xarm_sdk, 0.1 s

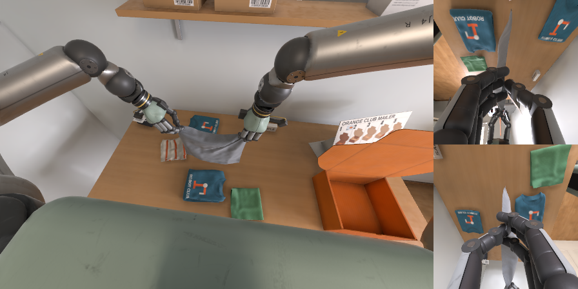R 467 -59 1182, 9 13 -99, -100 -1 -9, 0, tips 0 -3 143, 23 -5 144, 0 10 150, -23 -5 144. L 471 215 1182, 9 -47 -88, 99 1 10, 0, tips 0 6 143, 23 -3 145, 0 -11 147, -23 -2 144. Base. Head 7 57. Camera 125 11 1632, 53 7 -84, 13 -99 0
right.set_servo_cartesian([466.5, -59.2, 1182.2, -174.6, 7.5, -88.7])
right.set_gripper_position(0)
right.move_thumb(0.0, -3.0, 142.9)
right.move_index(23.0, -5.2, 143.8)
right.move_middle(0.0, 10.0, 150.4)
right.move_ring(-23.0, -5.0, 144.0)
left.set_servo_cartesian([471.4, 215.3, 1181.8, 173.4, 27.9, 87.3])
left.set_gripper_position(0)
left.move_thumb(0.0, 6.3, 143.3)
left.move_index(23.0, -3.5, 145.1)
left.move_middle(0.0, -11.1, 147.1)
left.move_ring(-23.0, -2.3, 144.0)
base.move(0.0, 0.0, 0.0)
head.move(7.4, 57.2)

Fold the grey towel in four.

right.set_servo_cartesian([466.5, -59.3, 1182.4, -174.5, 7.5, -88.7])
right.move_thumb(0.0, 2.8, 140.1)
right.move_middle(0.0, -5.4, 143.9)
right.move_ring(-23.0, -4.2, 143.8)
left.set_servo_cartesian([471.4, 215.1, 1181.9, 173.4, 28.0, 87.3])
left.move_thumb(0.0, 0.8, 141.0)
left.move_index(23.0, -3.3, 145.1)
left.move_middle(0.0, -3.8, 144.6)
left.move_ring(-23.0, -2.4, 144.0)
base.move(0.1, 0.1, 0.0)
head.move(7.5, 57.2)
